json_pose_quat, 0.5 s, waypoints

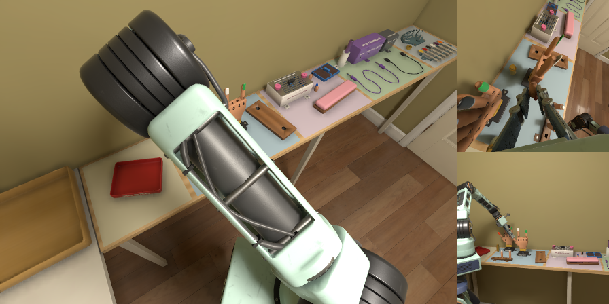R 498 352 167, 42 -38 -83, -13 -92 36, 18. Base. Camera -12 154 729, 53 14 -84, 26 -96 0
{"arm": {"position": [0.498, 0.352, 0.167], "rotation": [0.194, 0.955, -0.023, 0.223], "gripper": 0.018}, "base": [0.000, 0.000, 0.000]}

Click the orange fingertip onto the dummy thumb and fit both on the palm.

{"arm": {"position": [0.499, 0.353, 0.164], "rotation": [0.203, 0.950, -0.023, 0.234], "gripper": 0.000}}
